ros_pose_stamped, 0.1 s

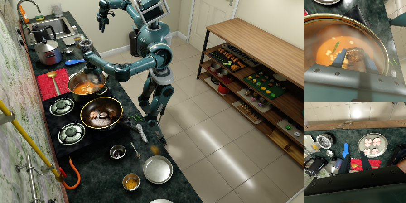R 384 -328 1207, 26 -9 -96, -41 89 -19, 30. L 490 139 1058, -1 0 -100, -88 48 1, 54. Base. Camera 384 1293 1992, -18 -67 -72, -97 26 0
right_pose: {position: {x: 0.3839, y: -0.3284, z: 1.2066}, orientation: {x: -0.218, y: 0.966, z: -0.071, w: 0.116}}
right_gripper: {position: 0.0299}
left_pose: {position: {x: 0.4901, y: 0.1386, z: 1.0577}, orientation: {x: 0.511, y: -0.860, z: -0.003, w: 0.001}}
left_gripper: {position: 0.0537}
base: {forward: 0.0000, left: 0.0000, turn_left: 0.000}

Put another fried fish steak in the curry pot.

right_pose: {position: {x: 0.3842, y: -0.3290, z: 1.2066}, orientation: {x: -0.218, y: 0.966, z: -0.071, w: 0.116}}
left_pose: {position: {x: 0.4903, y: 0.1385, z: 1.0273}, orientation: {x: 0.510, y: -0.860, z: 0.000, w: 0.001}}
left_gripper: {position: 0.0529}
base: {forward: -0.0002, left: 0.0002, turn_left: 0.000}
